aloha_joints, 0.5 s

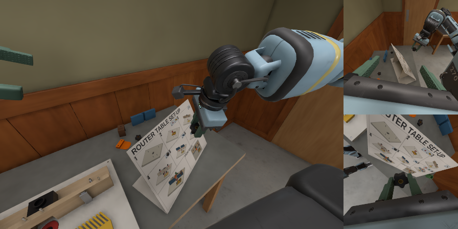R joints 139 54 -108 131 -80 80 -4, 367 -211 323, 31 4 -95, 93 -20 30, 36. L joints 86 44 -26 112 -71 78 -17, 401 140 526, 24 -88 -41, -96 -17 -21, 110. Torso joints 509. Base. Camera 106 -31 592, 77 -28 -57, -34 -94 0
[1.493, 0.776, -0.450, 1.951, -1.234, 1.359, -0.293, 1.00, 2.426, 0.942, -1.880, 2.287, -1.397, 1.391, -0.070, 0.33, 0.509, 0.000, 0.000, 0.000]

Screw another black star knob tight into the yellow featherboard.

[1.494, 0.776, -0.449, 1.952, -1.234, 1.359, -0.292, 1.00, 2.402, 0.880, -1.826, 2.314, -1.376, 1.373, -0.294, 0.24, 0.510, 0.000, 0.000, 0.000]
